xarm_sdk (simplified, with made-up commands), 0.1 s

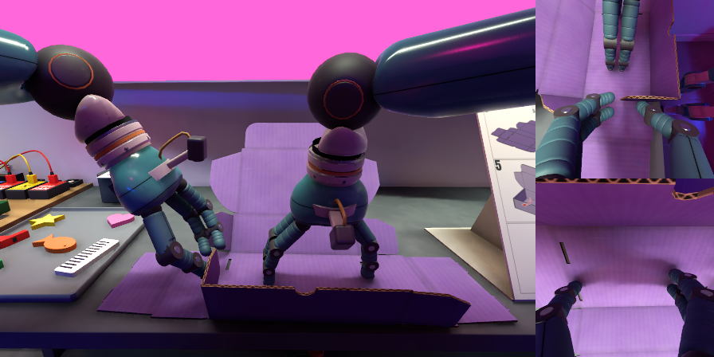R 510 -70 19, 19 2 -98, -2 100 2, 120, tips 0 -69 145, 12 68 147, -12 68 147. L 491 79 57, 3 -51 -86, -100 4 -6, 29, tips 0 24 146, 12 -22 147, -12 -22 146. Base. Head 0 17. Camera 200 0 246, 96 0 -30, 0 -100 0
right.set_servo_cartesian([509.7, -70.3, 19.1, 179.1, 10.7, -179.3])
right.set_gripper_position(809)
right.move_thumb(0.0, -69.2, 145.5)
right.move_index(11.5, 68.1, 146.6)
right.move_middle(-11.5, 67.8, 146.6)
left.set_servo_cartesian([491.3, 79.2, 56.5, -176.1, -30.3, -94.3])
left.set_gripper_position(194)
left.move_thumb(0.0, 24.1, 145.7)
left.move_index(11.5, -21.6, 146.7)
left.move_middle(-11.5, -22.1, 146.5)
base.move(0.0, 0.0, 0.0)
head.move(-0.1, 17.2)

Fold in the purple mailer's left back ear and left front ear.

right.set_servo_cartesian([505.2, -72.8, 5.9, 179.4, 10.0, -179.4])
right.set_gripper_position(710)
right.move_thumb(0.0, -61.8, 147.8)
right.move_index(11.5, 56.0, 149.9)
right.move_middle(-11.5, 67.9, 147.2)
left.set_servo_cartesian([490.8, 53.8, 53.2, -179.7, -27.0, -92.5])
left.set_gripper_position(187)
left.move_thumb(0.0, 22.2, 145.6)
left.move_index(11.5, -22.0, 146.8)
left.move_middle(-11.5, -22.4, 146.5)
base.move(0.0, 0.1, 0.0)
